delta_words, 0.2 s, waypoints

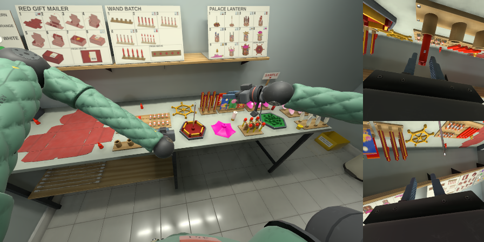R 235 311 546, -57 42 70, -78 0 -63, 36. L -104 506 488, -14 43 89, -99 -1 -16, 32. Base. Camera 614, 0 67 75, 100 0 0

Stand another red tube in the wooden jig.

R right 1 L left 10 up 33 away 9 tipnear 5 B500500500
